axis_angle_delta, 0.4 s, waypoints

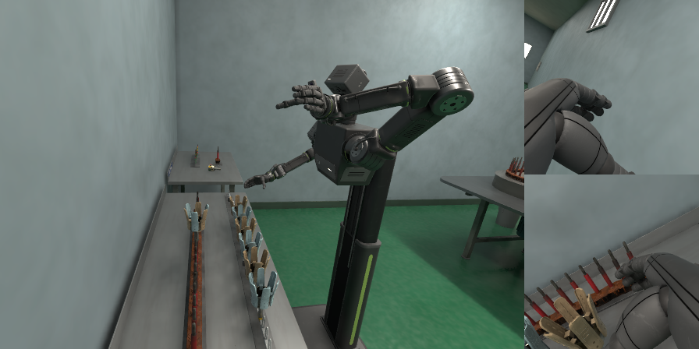R 344 -370 220, 46 81 -37, 87 -49 0, 81, tips 13 -16 100, 18 95 101, 3 95 102, -10 96 99, -23 92 83. L 447 419 732, 98 16 -15, 9 -91 -41, 81, tips 13 10 103, 18 -89 104, 3 -90 105, -11 -90 102, -24 -88 86. Base. Camera 643 1047 757, -22 -93 -31, -98 21 7

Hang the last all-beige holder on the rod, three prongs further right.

right position: -0.3 -0.1 0.3; rotation: 0.93 0.32 0.19 0.6; thumb: 0.0 0.0 0.0; index: 0.0 0.0 0.0; middle: 0.0 0.0 -0.1; little: 0.0 0.0 -0.1
left position: 0.1 0.0 0.0; rotation: -0.54 0.83 -0.14 0.1
base: 0.0 -0.1 0.0
